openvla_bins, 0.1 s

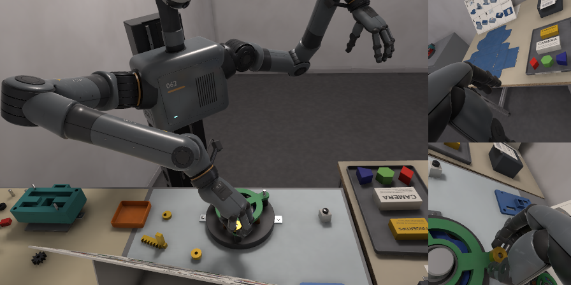R 53 198 719, 13 80 58, 73 32 -61, 19, tips 17 30 123, 25 65 124, 6 65 124, -14 42 57. L 479 -285 948, 12 80 58, -52 -45 73, 96, tips 17 13 122, 29 -106 123, 6 -107 125, -18 -107 121. Base. Camera 663, -12 -80 -58

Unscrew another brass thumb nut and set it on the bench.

128 128 128 128 128 128 10 128 128 128 128 128 128 128 128 128 128 128 128 128 128 128 128 128 128 255 128 128 128 128 128 128 128 128 128 128 128 128 128 128 128
